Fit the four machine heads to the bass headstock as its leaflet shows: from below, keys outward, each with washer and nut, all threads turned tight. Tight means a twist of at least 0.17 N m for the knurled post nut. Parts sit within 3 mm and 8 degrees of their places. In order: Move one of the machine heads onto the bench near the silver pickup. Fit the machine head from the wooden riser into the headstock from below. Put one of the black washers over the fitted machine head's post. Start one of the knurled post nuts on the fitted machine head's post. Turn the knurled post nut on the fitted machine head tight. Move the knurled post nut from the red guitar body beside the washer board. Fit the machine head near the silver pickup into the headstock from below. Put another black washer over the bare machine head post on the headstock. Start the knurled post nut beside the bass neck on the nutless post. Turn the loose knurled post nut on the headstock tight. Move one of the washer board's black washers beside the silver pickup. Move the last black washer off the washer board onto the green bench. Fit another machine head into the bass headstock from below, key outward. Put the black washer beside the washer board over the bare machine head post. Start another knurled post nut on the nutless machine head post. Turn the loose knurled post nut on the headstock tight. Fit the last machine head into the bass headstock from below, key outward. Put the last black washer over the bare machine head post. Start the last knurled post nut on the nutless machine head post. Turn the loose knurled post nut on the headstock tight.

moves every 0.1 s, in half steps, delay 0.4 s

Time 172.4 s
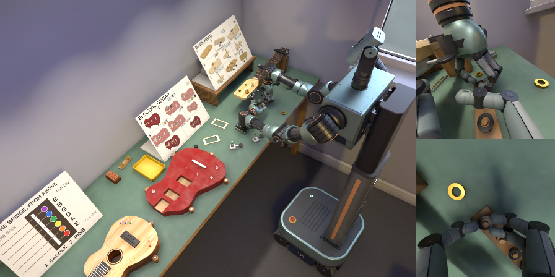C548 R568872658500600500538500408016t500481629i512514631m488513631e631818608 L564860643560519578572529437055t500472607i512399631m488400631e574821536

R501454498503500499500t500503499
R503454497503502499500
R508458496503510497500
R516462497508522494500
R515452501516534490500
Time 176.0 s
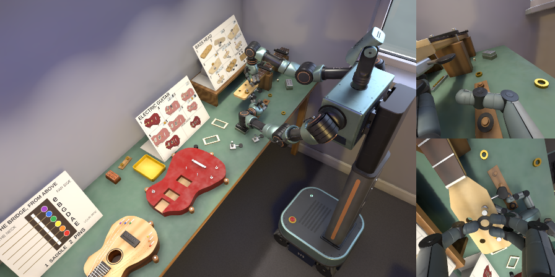C548 R543832654500600501549501413015t500481630i512514631m488512631e610786613 L564860643560519578572529438055t500472607i512399631m488400631e574821536

R503512497
R503514497
R503516497
R503518497
R503514497502500501500
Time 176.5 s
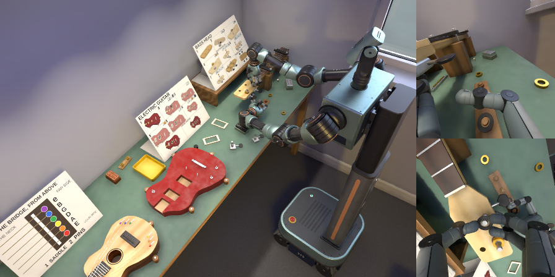C548 R546835656500600502549502413015t500481630i512514631m488512631e612791612 L564860643560519578572529438055t500472607i512399631m488400631e574821536

R505508497
R505502497
R505500497
hold
hold
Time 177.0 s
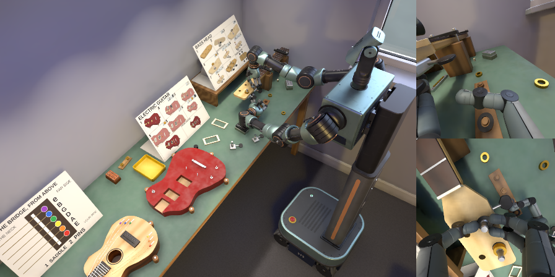C548 R546839656500600503549502413015t500481630i512513631m488512630e613793612 L564860643560519578572529437055t500472607i512399631m488400631e574821536

Rt500502499i500499500m500499499
Rt500501500i500499500m500499500
Rt500498500i500502500m500502500
Rt500497500i500503500m500503500
Rt500495500i500505500m500505500
Rt500493500i500509500m500510500 Li500494494
Rt500495500i500509500m500511500
